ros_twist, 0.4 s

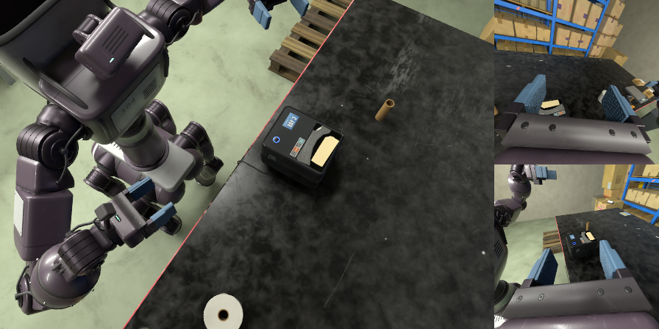R 457 -209 454, 27 96 -10, 95 -25 15, 72. L 462 291 543, 89 -46 -7, -45 -89 12, 94. Camera 721 -281 1140, -20 32 -93, 84 54 0

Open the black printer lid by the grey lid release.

right_twist: {linear: {x: 0.135, y: 0.219, z: -0.132}, angular: {x: -0.30, y: -0.53, z: -0.34}}
right_gripper: {position: 0.062}
left_twist: {linear: {x: 0.000, y: 0.000, z: 0.000}, angular: {x: 0.00, y: 0.00, z: 0.00}}
left_gripper: {position: 0.094}
